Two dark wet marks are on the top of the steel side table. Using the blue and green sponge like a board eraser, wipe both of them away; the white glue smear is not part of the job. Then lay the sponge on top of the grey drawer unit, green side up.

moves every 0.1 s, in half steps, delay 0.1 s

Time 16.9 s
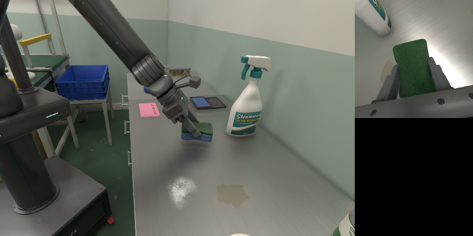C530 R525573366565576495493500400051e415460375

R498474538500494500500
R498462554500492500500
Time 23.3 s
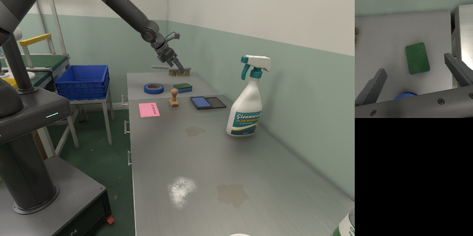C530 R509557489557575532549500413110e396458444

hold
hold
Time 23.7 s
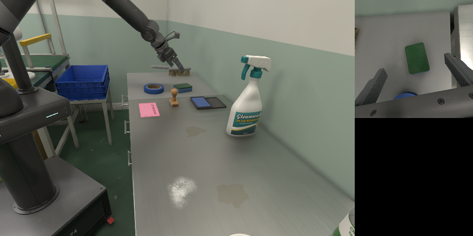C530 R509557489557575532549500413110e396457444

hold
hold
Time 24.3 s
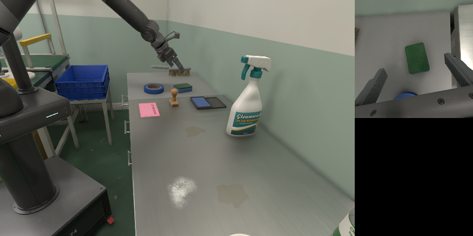C530 R509557489557575532549500413110e396458444

hold
hold
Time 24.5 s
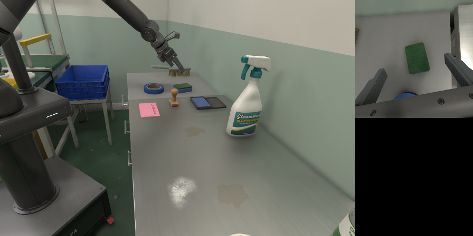C530 R509557489557575532549500413110e396458444

hold
hold
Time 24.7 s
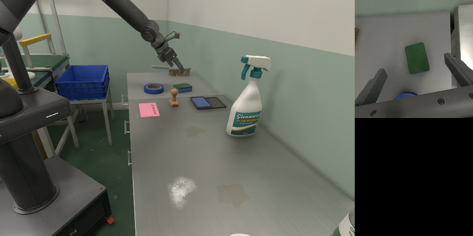C530 R509557489557575532549500413110e396458444

hold
hold
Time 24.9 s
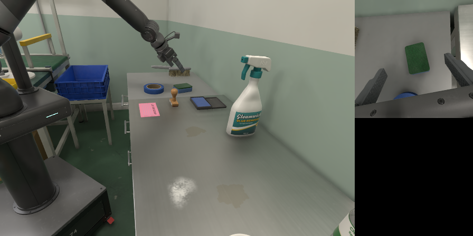C530 R509557489557575532549500413110e396458444

done
